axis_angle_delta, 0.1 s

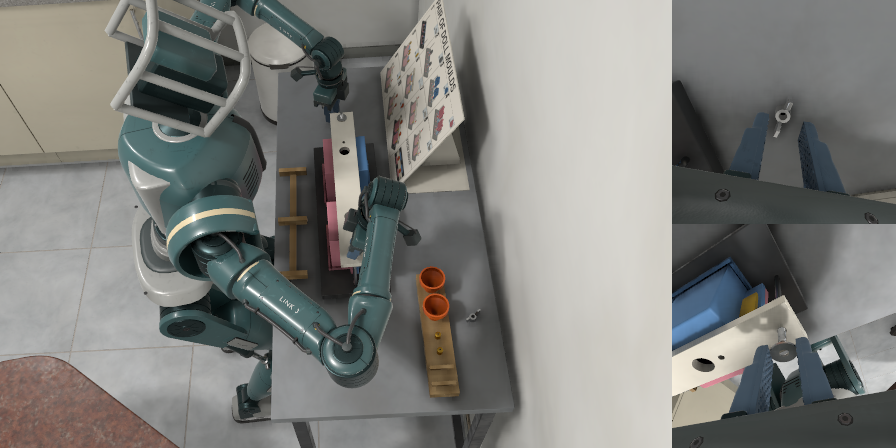R 302 -194 186, -28 14 -95, -43 -90 0, 23. L 371 301 47, 0 0 -100, 60 80 0, 29. Base. Camera 149 -899 1378, 9 54 -84, 97 -24 -5

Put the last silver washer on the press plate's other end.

right position: 0.0 0.0 0.0; gripper: 0.0
left position: 0.0 0.0 -0.2
base: 0.0 0.0 0.0
